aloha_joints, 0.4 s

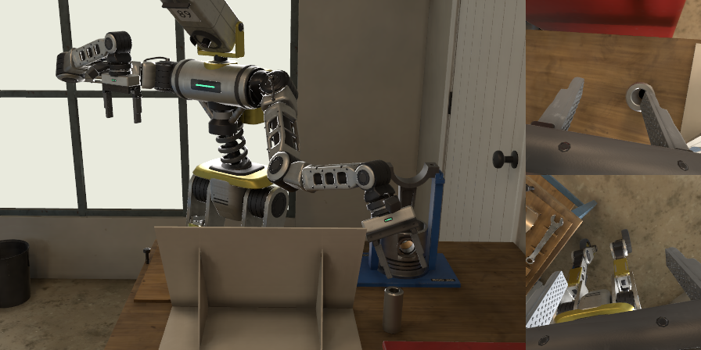R joints 98 43 -69 126 -69 108 -93, 311 -142 354, 0 0 -100, 0 -100 0, 110. L joints 47 30 68 64 -33 -74 -50, 341 761 149, 15 50 -86, 50 -79 -37, 64. Torso joints 477. Base. Camera 1486 1243 737, -76 -57 -30, -60 80 0
[0.825, 0.517, 1.190, 1.117, -0.571, -1.298, -0.873, 0.58, 1.709, 0.755, -1.202, 2.191, -1.206, 1.879, -1.629, 1.00, 0.477, 0.000, 0.000, 0.000]

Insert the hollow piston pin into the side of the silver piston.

[0.918, 0.665, 1.319, 0.799, -0.536, -1.373, -0.705, 0.58, 1.709, 0.755, -1.202, 2.191, -1.206, 1.879, -1.629, 1.00, 0.477, 0.000, 0.000, 0.000]
